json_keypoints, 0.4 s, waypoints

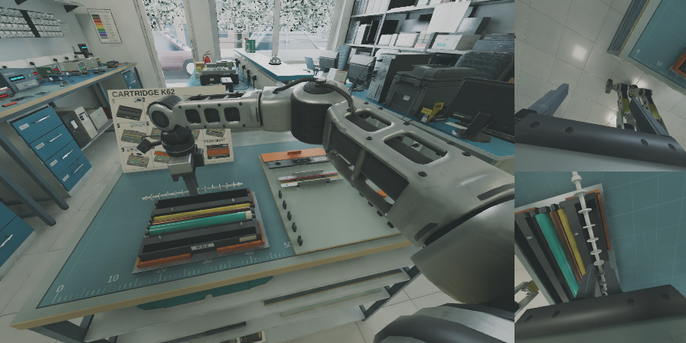R 529 -36 87, -1 -2 -100, 97 -24 0, 17. L 334 390 220, 0 0 -100, 0 -100 0, 110. Base. Head -25 37. Camera 119 -37 423, 72 -34 -60, -42 -91 0
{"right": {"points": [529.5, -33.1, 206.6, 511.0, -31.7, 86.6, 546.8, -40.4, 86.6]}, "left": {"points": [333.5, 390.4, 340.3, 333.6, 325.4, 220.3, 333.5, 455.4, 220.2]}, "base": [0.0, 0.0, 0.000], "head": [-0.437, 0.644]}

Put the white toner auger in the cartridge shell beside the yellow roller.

{"right": {"points": [525.6, -51.1, 185.1, 513.9, -54.3, 65.3, 533.4, -59.0, 65.2]}, "left": {"points": [333.5, 390.5, 340.2, 333.5, 325.6, 220.2, 333.5, 455.6, 220.3]}, "base": [0.0, 0.0, 0.001]}
